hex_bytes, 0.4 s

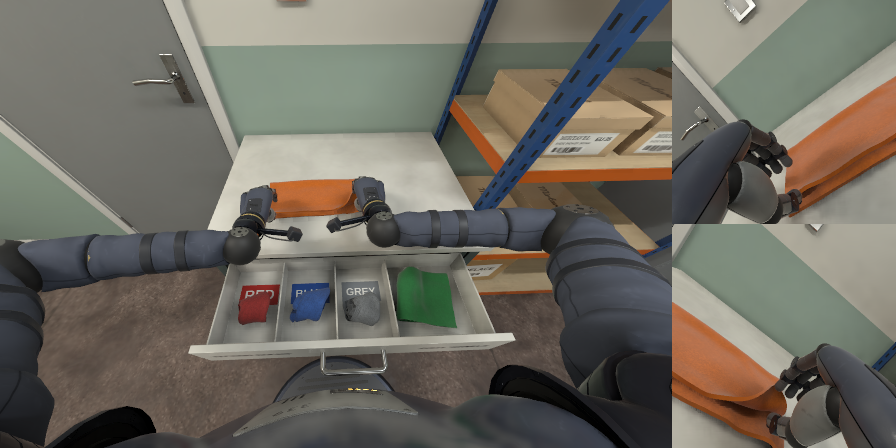R 63 471 467, -6 83 56, -8 -56 82, 25, tips 15 27 125, 21 67 126, 4 67 125, -13 68 122, -28 70 110. L -179 471 431, -2 83 56, 5 56 -83, 27, tips 15 -26 124, 21 -68 125, 4 -68 125, -12 -68 122, -28 -69 109. Base. Head -5 52. Camera 1310, 0 79 62, 100 0 0

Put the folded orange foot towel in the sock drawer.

8037BC7CD81B803802BAB8008008008008008008008008008008008008008008007FB83B7CD7E47FE800B9B800800800800800800800800800800800800800800800800800800800800
